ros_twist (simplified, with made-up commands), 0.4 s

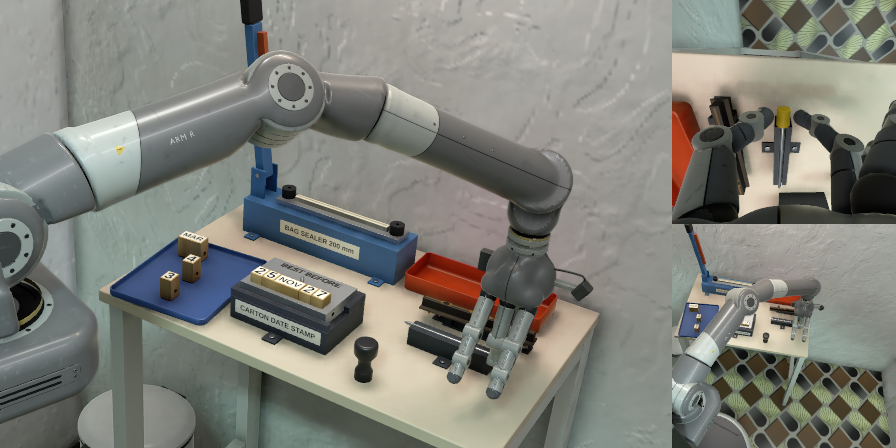R 764 -193 45, -3 -1 -100, -94 -33 4, 25, tips 0 -25 176, 30 124 157, 0 23 178, -30 123 159. Base. Camera -291 -956 903, 59 66 -46, 76 -64 7

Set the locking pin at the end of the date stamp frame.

twist: {linear: {x: -0.001, y: -0.001, z: -0.012}, angular: {x: 0.00, y: 0.01, z: 0.00}}
gripper: {position: 0.011}
thumb: {thumb_x: 0.000, thumb_y: 0.019, thumb_z: 0.000}
index: {index_x: 0.000, index_y: 0.000, index_z: 0.000}
middle: {middle_x: 0.000, middle_y: -0.019, middle_z: 0.000}
ring: {ring_x: 0.000, ring_y: 0.000, ring_z: 0.000}
cmd_vel: {linear: {x: 0.000, y: 0.000}, angular: {z: 0.000}}
